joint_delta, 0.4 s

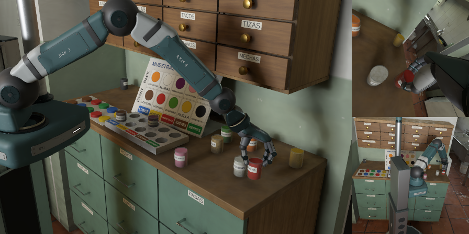R joints -32 51 86 6 0, 625 365 936, 0 0 -100, 85 52 0, 37, tips 15 22 124, 21 74 125, 4 74 125. Torso joints 707. Base. Camera 893 -644 1500, -44 81 -38, 88 47 0

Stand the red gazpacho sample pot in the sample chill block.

R458371646485497486t502525493i500482496m501492498 B500500500
